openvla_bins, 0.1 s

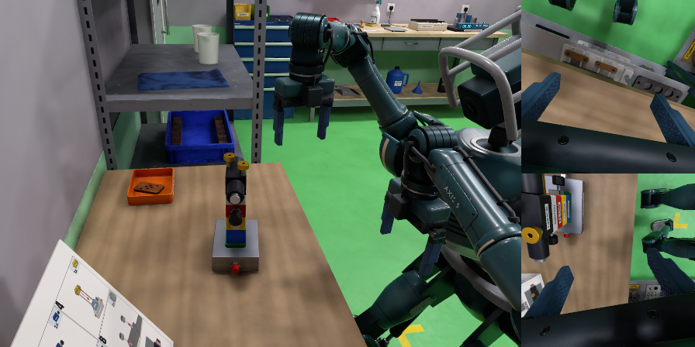R 83 -79 816, -3 88 48, 93 -15 34, 90. L 269 137 728, -3 88 48, 30 46 -83, 110. Base. Camera 646, 3 -88 -48

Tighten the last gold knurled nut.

done
